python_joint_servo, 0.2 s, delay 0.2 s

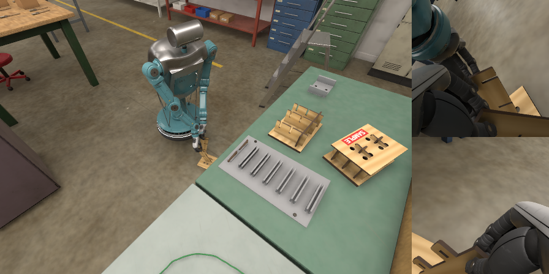R joints 37 -12 -62 19 -43 -44 171, 430 -63 194, 26 35 -90, 41 -88 -22, 1, tips 14 39 124, 20 54 125, 4 55 125. L joints 11 -1 -33 62 -14 -11 -17, 353 22 224, 17 12 -98, -59 81 -1, 0, tips 16 -37 124, 22 -53 125, 4 -52 125. Torso joints 22. Base. Camera 1346 -676 1587, -54 39 -74, 61 79 -2
right.servo_j([0.651, -0.208, -1.076, 0.330, -0.743, -0.761, 2.981])
right.gripper.move(0.001)
right.move_thumb(0.014, 0.039, 0.124)
right.move_index(0.020, 0.054, 0.125)
right.move_middle(0.004, 0.055, 0.125)
left.servo_j([0.193, -0.016, -0.567, 1.086, -0.239, -0.193, -0.299])
left.gripper.move(0.000)
left.move_thumb(0.016, -0.037, 0.124)
left.move_index(0.022, -0.053, 0.125)
left.move_middle(0.004, -0.052, 0.125)
torso.move(0.022)
base.move(0.000, 0.000, 0.000)

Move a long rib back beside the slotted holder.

right.servo_j([0.653, -0.141, -1.198, 0.431, -0.631, -0.769, 2.930])
right.gripper.move(0.000)
right.move_thumb(0.016, 0.060, 0.116)
right.move_index(0.020, 0.041, 0.120)
right.move_middle(0.004, 0.048, 0.122)
left.servo_j([0.195, -0.018, -0.566, 1.079, -0.239, -0.189, -0.299])
left.move_thumb(0.019, -0.057, 0.116)
left.move_index(0.020, -0.041, 0.119)
left.move_middle(0.005, -0.044, 0.120)
torso.move(0.023)
